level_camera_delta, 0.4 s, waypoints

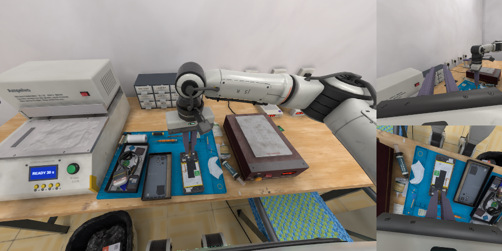R 4 385 258, 0 100 0, -98 0 -20, 9. L -370 126 195, 62 -1 79, 79 0 -62, 24. Base. Head -5 46. Camera 480, 0 72 70, 100 0 0

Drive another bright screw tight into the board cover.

R501504500500537500491 L500500500
